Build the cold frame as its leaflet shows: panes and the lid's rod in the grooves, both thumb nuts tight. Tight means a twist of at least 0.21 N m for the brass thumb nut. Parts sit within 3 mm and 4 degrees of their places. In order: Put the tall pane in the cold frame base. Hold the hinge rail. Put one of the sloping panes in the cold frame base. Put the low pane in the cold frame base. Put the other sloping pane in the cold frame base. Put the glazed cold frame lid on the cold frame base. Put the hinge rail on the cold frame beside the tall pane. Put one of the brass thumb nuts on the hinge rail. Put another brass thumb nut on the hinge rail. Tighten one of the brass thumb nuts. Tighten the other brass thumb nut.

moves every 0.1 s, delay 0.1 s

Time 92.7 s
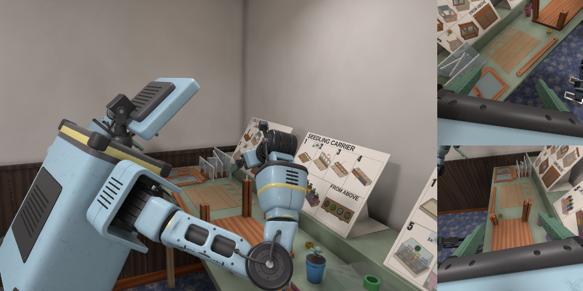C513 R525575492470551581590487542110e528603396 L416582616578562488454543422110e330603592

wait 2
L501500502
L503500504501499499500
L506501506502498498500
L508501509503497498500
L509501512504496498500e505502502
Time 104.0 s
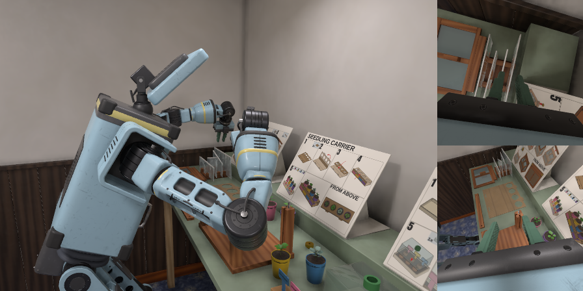C513 R521570515491561579598489519048e518585412 L503598691483589542593501536019e440557643

R467525536494498501500 L501520502500501499500
R467526536494498500500 L500511501
R467526536495498500500
R467526536494497501500
R467525535494497501500
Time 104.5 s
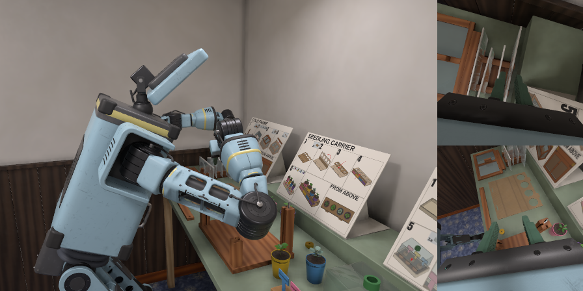C513 R502585534488569571597492524048e525590433 L504607692484589542593500536019e440561643

R467525535494498500500
R467525536494498500500
R467525536494498500500
R467526535494498500500
R467526535494498501500
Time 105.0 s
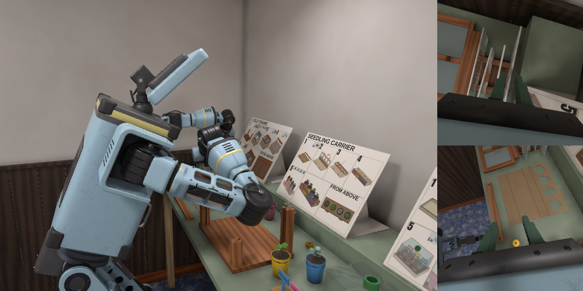C513 R483599553485577562595495529048e525594461 L504607692484589542593500536019e440561643

R468525535494498501500
R468526535495498500500
R469529533495498500500
R474533528495498501500
R481536522496498501500
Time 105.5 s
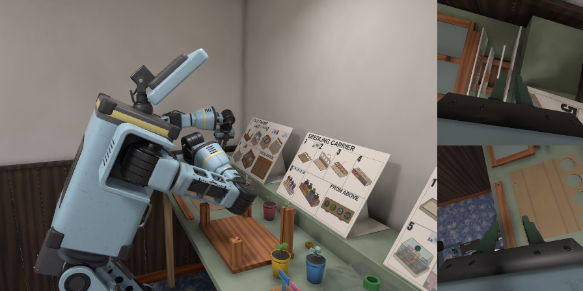C513 R464614571483584552594498533048e516598486 L504607692484589542593500536019e440561643

R488537514
R493536508
R497530503500500500500
R500521501
R500511500
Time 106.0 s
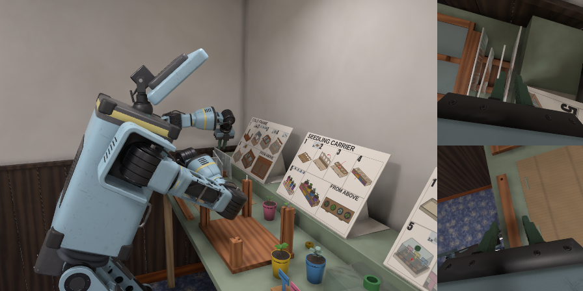C513 R457632578482586548594500535048e509606490 L504607692484589542593500536019e440561643

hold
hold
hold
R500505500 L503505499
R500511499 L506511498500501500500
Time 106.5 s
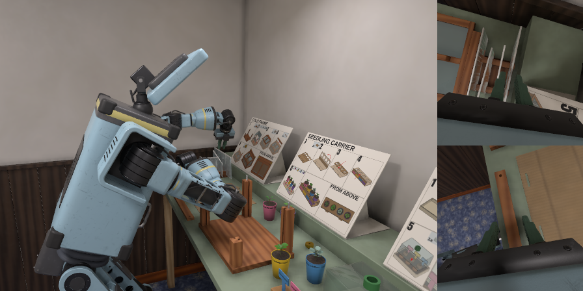C513 R457635578482586548594500535048e509607489 L504608692484589542593500536019e440561643

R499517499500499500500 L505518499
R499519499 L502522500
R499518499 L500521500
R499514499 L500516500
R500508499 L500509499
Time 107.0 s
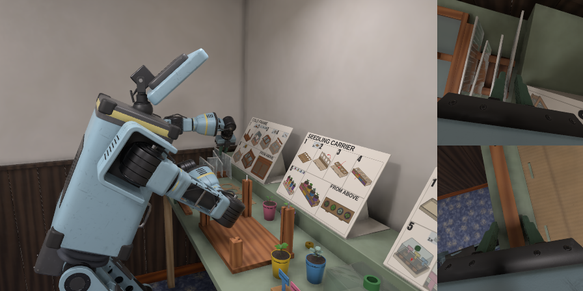C513 R456644577481586548593500536048e507611487 L506618692484589542594500535019e442565642

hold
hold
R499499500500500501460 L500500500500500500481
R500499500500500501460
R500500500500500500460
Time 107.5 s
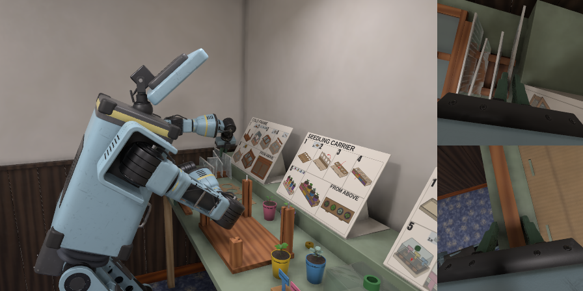C513 R456645577481586548593501536041e507612486 L506619692484589543594500535005e442566641

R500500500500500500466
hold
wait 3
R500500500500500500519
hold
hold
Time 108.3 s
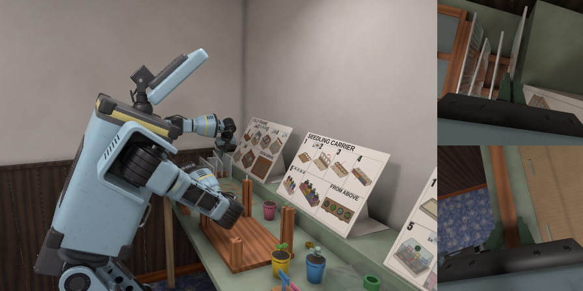C513 R456645577481586548593501536034e507612486 L506619692484589543594500535003e442566641

hold
R500497500 L500495501
R500492500 L500488501
R500486500 L500476500
R500482500 L500462499
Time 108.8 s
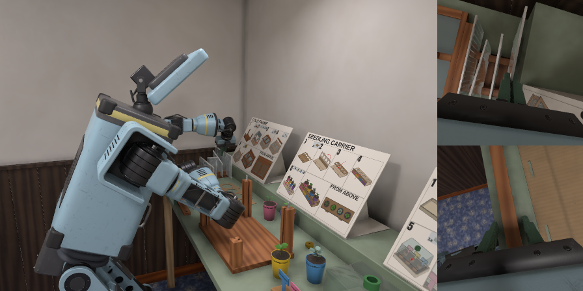C513 R456644577481585548593501536048e507611486 L506617692484589542594500535003e442565642

R501481500 L501452496500502500500
R501484500 L502448492500504500500
R500489500 L503450484500508501500
L505456475500512501500
L507465468500515500500
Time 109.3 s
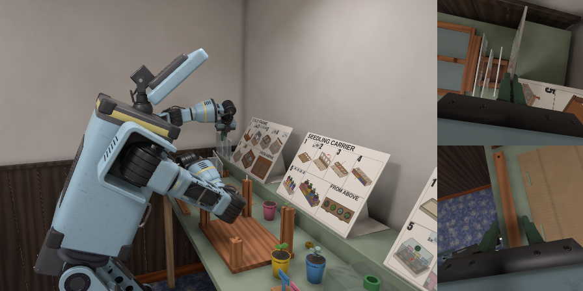C513 R457635577481586548593501536048e509607488 L507592688487589543596500528003e440554642

L507476464499518500500
L507486463499519500500e489492505
L508492463500518500500
L508495462500518500500
L509495461499519500500
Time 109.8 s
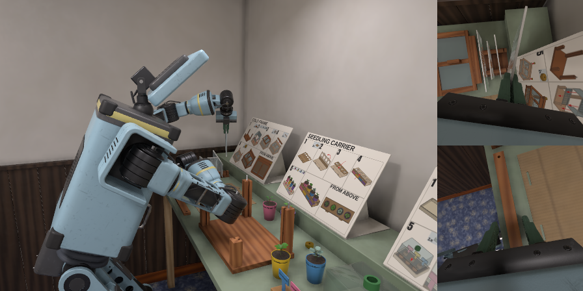C513 R456635577481586548593501536048e509608489 L511580669502589546600500496003e435549644

L508497462499519500500
L508498462499519500500
L508497462500519500500
L508497461500519501500
L507497461499518501500
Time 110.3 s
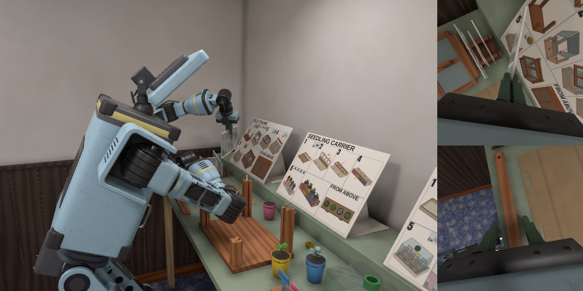C513 R456635577481586548593501536048e509608489 L517577648518589542592499461003e434549644

L508497461499518500500
L508497461500519500500
L507497461500519500500e505494496
L507496461500519500500e507495495
L507496460499519500500e509497494
